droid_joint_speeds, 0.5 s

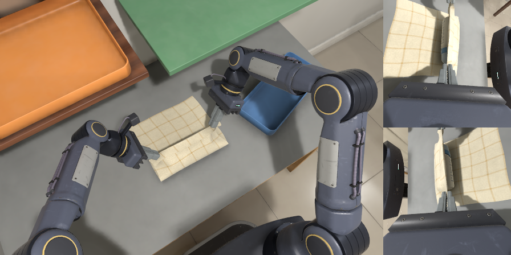R joints 4 43 -4 79 16 76 85, 501 -160 78, -24 57 -79, 95 -2 -31, 2. L joints 8 49 22 79 0 68 105, 503 53 81, -26 -56 -79, -95 2 30, 2. Torso joints 406. Base. Camera 195 101 916, 36 -21 -91, -52 -85 -1

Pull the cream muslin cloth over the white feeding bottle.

[-0.03, 0.27, -0.04, -0.30, -0.05, 0.22, 0.14, 0.95, -0.09, 0.26, -0.07, -0.35, -0.06, 0.31, 0.12, 1.00, 0.000, 0.000, 0.000, 0.000]
